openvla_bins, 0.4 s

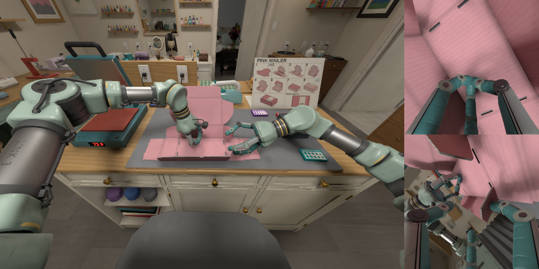R 113 36 502, -88 35 31, 22 90 -38, 75, tips 0 -45 147, 39 24 146, -39 23 146. L -30 35 604, 28 72 63, -3 66 -75, 0, tips 0 5 143, 6 -2 145, -3 -4 144. Base. Head 1 41. Camera 1310, 0 -75 -66

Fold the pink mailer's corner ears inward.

103 125 127 128 128 128 133 128 128 128 128 127 128 128 128 128 128 128 128 128 128 128 78 128 128 128 128 128 128 128 128 128 128 128 128 128 128
